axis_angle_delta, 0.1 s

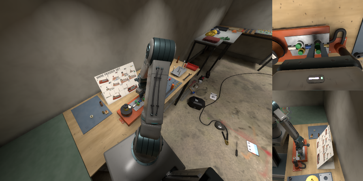R 427 -231 98, 0 0 -100, 19 -98 0, 18. Base. Camera -9 107 765, 57 -36 -73, -54 -84 0

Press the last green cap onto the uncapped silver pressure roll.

position: 0.0 0.0 -0.6; rotation: -0.74 0.36 -0.56 0.4; gripper: 0.8
base: 0.0 0.0 0.0
